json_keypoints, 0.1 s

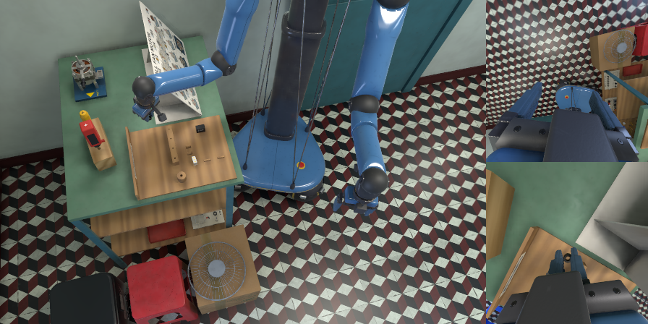R 318 -546 104, -14 -16 -98, -90 42 6, 17. L 595 231 157, 0 0 -100, 0 -100 0, 94. Base. Camera 1103 -108 1356, -46 -3 -89, -15 99 4
{"right": {"points": [335.7, -526.7, 221.1, 335.1, -553.4, 102.7, 301.8, -537.9, 105.1]}, "left": {"points": [594.8, 230.8, 277.4, 594.7, 173.8, 157.4, 594.7, 287.8, 157.4]}, "base": [0.0, 0.0, 0.000]}

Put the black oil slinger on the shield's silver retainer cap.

{"right": {"points": [327.2, -555.5, 259.8, 326.8, -582.2, 141.7, 297.7, -570.8, 143.4]}, "left": {"points": [594.5, 230.6, 277.6, 594.4, 173.6, 157.6, 594.4, 287.6, 157.6]}}
